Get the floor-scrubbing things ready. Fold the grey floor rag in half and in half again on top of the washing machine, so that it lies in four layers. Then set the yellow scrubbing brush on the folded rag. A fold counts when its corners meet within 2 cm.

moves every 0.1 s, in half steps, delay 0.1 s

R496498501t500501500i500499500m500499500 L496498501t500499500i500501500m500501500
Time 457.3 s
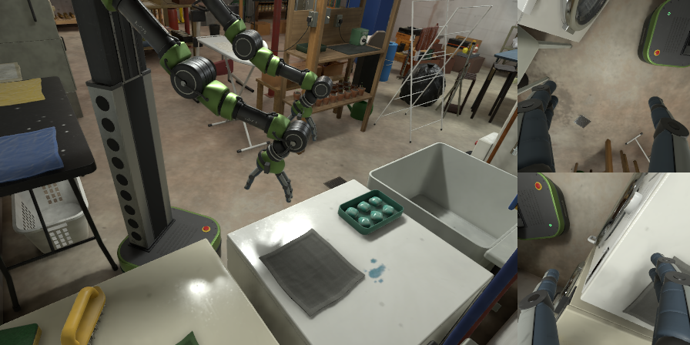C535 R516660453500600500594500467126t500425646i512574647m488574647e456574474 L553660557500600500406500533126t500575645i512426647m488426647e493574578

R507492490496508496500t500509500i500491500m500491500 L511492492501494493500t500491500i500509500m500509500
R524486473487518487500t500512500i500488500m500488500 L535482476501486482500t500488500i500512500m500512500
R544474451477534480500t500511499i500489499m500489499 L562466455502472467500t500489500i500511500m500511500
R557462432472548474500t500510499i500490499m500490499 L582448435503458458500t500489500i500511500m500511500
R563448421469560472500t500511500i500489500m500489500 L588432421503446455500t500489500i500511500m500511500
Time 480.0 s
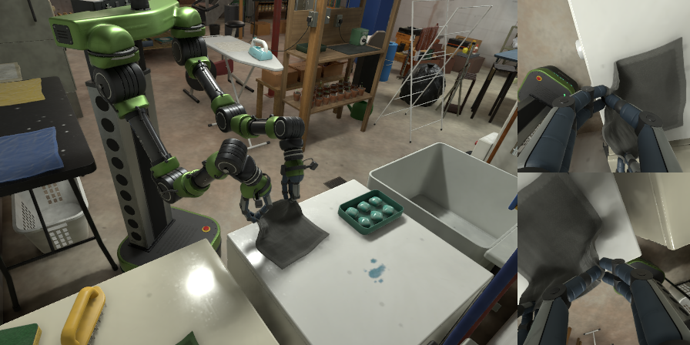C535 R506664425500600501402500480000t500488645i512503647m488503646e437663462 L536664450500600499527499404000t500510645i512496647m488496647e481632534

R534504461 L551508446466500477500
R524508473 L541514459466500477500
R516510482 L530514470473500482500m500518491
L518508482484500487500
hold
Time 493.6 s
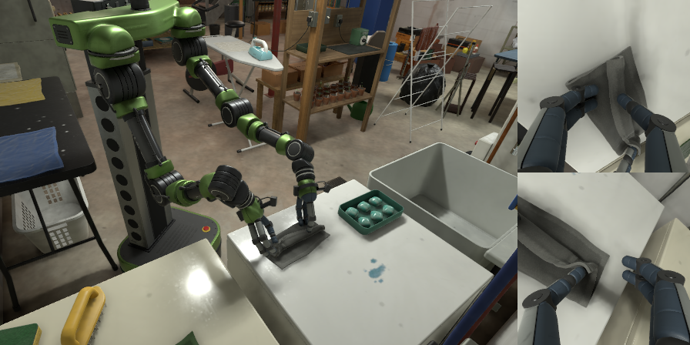C535 R518670403552571452472461412052t500465645i512534647m488534647e429668464 L548677433507594466517466408031t500532648i512484646m488484647e485628535

Lt500523499
Lt500523498
Lt500520497
Lt500517496
Lt500514496
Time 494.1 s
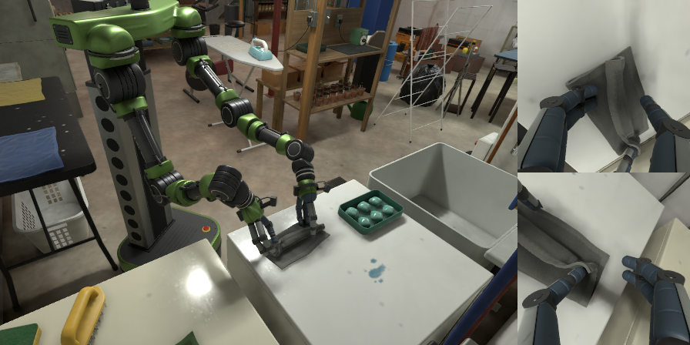C535 R518670403552571452472461412052t500465645i512534647m488534647e429668464 L548677433507594466517466408064t500566646i512484646m488484647e485628535

Lt500511497
Lt500509498
Lt500508497
Lt500509496
Lt500509495
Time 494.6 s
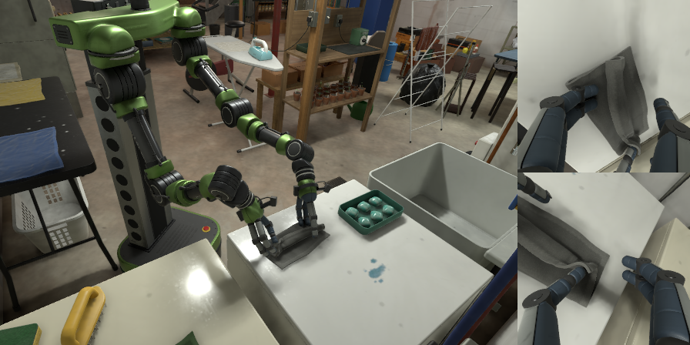C535 R518670403552571452472461412052t500465645i512534647m488534647e429668464 L548677433507594466517466408081t500582642i512484646m488484647e485628535

R500498500
R504498496
R510498487
R516500479
R520504472
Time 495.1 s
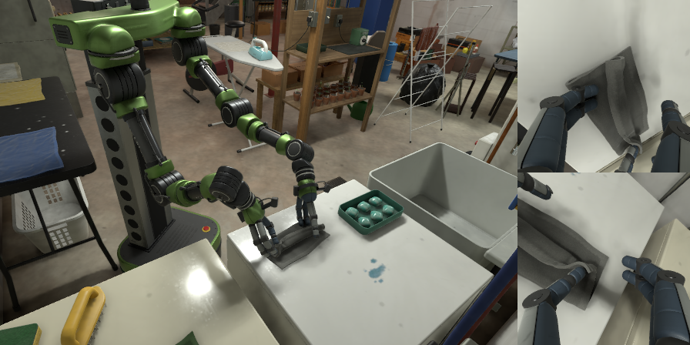C535 R519670402552571452472461412052t500465645i512534647m488534647e430668463 L548677433507594466517466408088t500590637i512484646m488484647e485628535

R521506468
R520510466
R519512465
R516514465
R511512469
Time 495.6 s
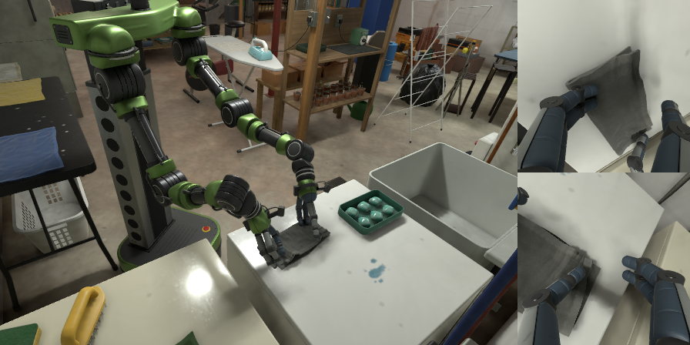C535 R523672395552571452472461412052t500465645i512534647m488534647e433664459 L548677433507594466517466408089t500590637i512484646m488484647e485628535

R509508477
R504504487 L497500506
hold
hold
hold
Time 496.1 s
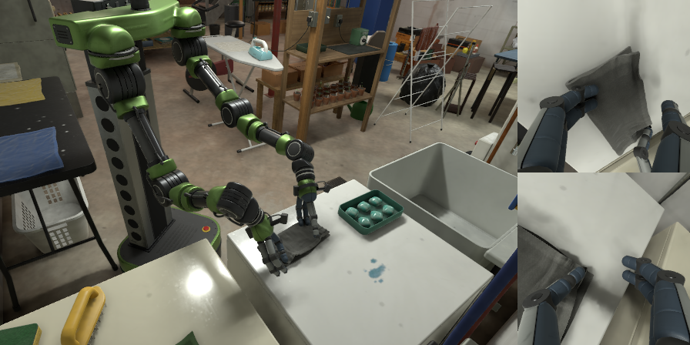C535 R525674390552571452472461412052t500464645i512534647m488534647e434662457 L548677433507594466517466408088t500590637i512484646m488485647e485628535

R500476503501502501500t500504500i500496500m500496500 L499474510501502501500t500487507i500489501m500489500
R506458511507508504500t500505500i500495500m500495500 L503446520504502501500t500473508i500489500
R522452537520522509500i500495500m500495500 L517430551507506501500i500491500
R542460568531534514500t500505500i500495500m500495500 L529430586513508501500t500483502
R558476592538544519500t500503500i500498500m500497500 L541442618516510501500t500488500
R565490602541548521500t500510498i500493498m500492498 L545452633518510501500t500488500
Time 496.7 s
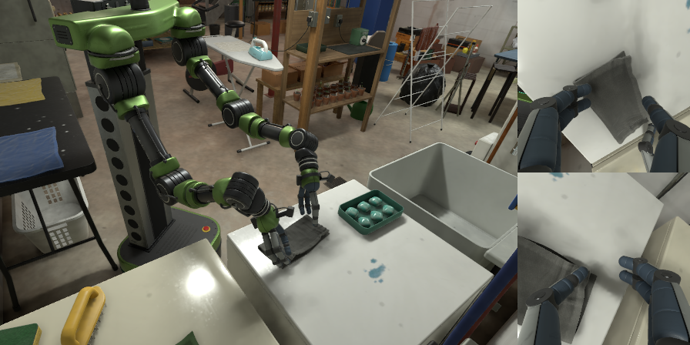C535 R528668395544577454465468412042t500470645i512529647m488529647e439659456 L550668440505595470515469406072t500563645i512474646m488474647e487630538

R566502604541550521500t500502500i500498500m500498500 L546458637521510502500t500488500
R566510604541550521500t500507499i500493499m500494499 L546460637523510503500t500488500
R565516602541550521500t500497501i500502501m500502501 L546460637523508503500t500488500
R563520601541548521500 L546460637523508503500t500488500
R559520594537546520500 L547460639523508503500t500488500
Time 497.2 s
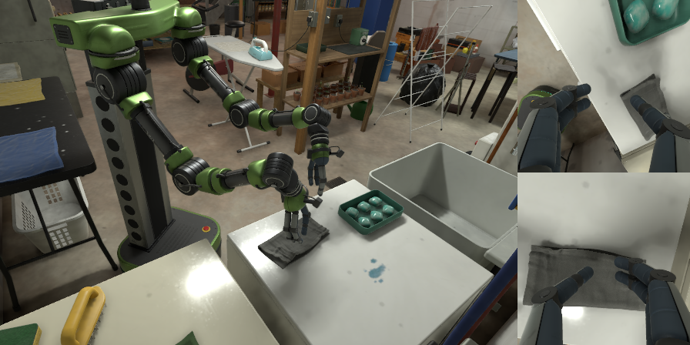C535 R541669415517594469439485422029t500477645i512523646m488523646e454650460 L559660467502598483509483402055t500545645i512474646m488474647e493634548

R551520579530540519500 L548462633523506503500t500488500
R541524544520526511500 L539466613521504502500t500499500i500501500m500501500
R534526509 L529474586517502503500t500496499i500505499m500505499
R531522480504504501500 L515484552511502503500t500496500i500499500m500499500
R530514468 Li500499500m500499500
